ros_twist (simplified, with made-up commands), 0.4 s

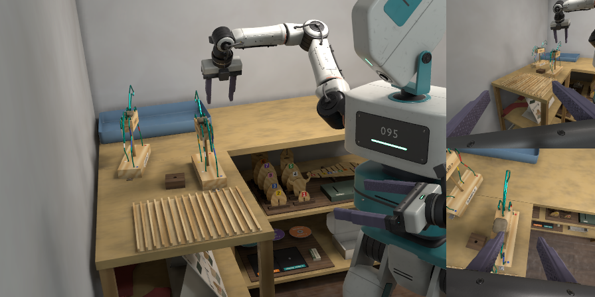R 116 -701 1129, -22 -44 -87, -89 46 -1, 67. L 349 54 1088, 16 -98 -15, -98 -17 8, 128. Base. Camera 1200 683 1639, -57 -73 -37, -77 64 -7

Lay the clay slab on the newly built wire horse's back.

right_twist: {linear: {x: -0.017, y: 0.013, z: 0.008}, angular: {x: 0.00, y: 0.00, z: 0.00}}
right_gripper: {position: 0.067}
left_twist: {linear: {x: 0.000, y: 0.000, z: 0.000}, angular: {x: 0.00, y: 0.00, z: 0.00}}
left_gripper: {position: 0.128}
cmd_vel: {linear: {x: 0.000, y: 0.000}, angular: {z: 0.000}}
